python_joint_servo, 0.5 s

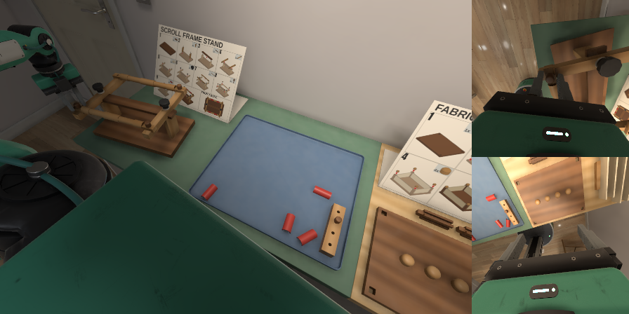R joints 116 65 -93 118 -70 103 -125, 462 -319 388, 0 0 -100, 0 -100 0, 110. L joints 73 110 -87 81 -83 78 -128, 256 831 176, -2 0 -100, 99 -14 -2, 28. Torso joints 667. Base. Head 37 53. Camera 112 46 650, 48 36 -80, 60 -80 0
right.servo_j([2.032, 1.134, -1.631, 2.063, -1.225, 1.791, -2.180])
right.gripper.move(0.110)
left.servo_j([1.268, 1.926, -1.526, 1.418, -1.443, 1.368, -2.226])
left.gripper.move(0.028)
torso.move(0.667)
base.move(0.000, 0.000, 0.000)
head.move(0.639, 0.921)

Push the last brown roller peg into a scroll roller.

left.servo_j([1.264, 1.951, -1.413, 1.472, -1.458, 1.473, -2.162])
left.gripper.move(0.032)
head.move(0.636, 0.921)
